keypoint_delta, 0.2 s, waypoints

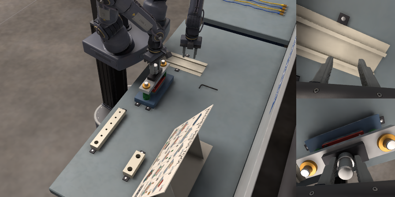R 32 1017 1129, 0 100 0, -68 0 -73, 34. L 226 1093 1330, -1 100 0, 98 1 -18, 48. Base. Camera 1165, 0 74 68, 100 0 0

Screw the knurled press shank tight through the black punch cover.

R499500500476500477524500523 L499500501502500499502501499 B500500500
